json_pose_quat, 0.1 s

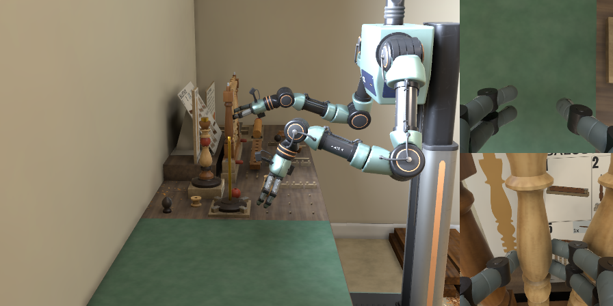R 620 -324 243, 94 0 -34, 0 -100 1, 25, tips 0 -23 145, 12 20 146, -12 18 146. L 480 330 119, 42 1 -91, 3 -100 0, 39, tips 0 29 145, 12 -27 147, -12 -27 147. Base. Camera 461 1866 681, 7 -96 -26, -100 -7 -1
{"right": {"position": [0.620, -0.324, 0.243], "rotation": [0.003, 0.818, 0.002, 0.575], "gripper": 0.025, "thumb": [0.000, -0.023, 0.145], "index": [0.012, 0.020, 0.146], "middle": [-0.012, 0.018, 0.146]}, "left": {"position": [0.480, 0.330, 0.119], "rotation": [0.002, -0.977, -0.017, -0.214], "gripper": 0.039, "thumb": [0.000, 0.029, 0.145], "index": [0.012, -0.027, 0.147], "middle": [-0.012, -0.027, 0.147]}, "base": [0.000, 0.000, 0.000]}

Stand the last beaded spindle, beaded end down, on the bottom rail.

{"right": {"position": [0.619, -0.324, 0.239], "gripper": 0.010, "thumb": [0.000, 0.002, 0.135], "index": [0.012, -0.003, 0.136], "middle": [-0.012, -0.001, 0.139]}, "left": {"thumb": [0.000, 0.028, 0.145]}}
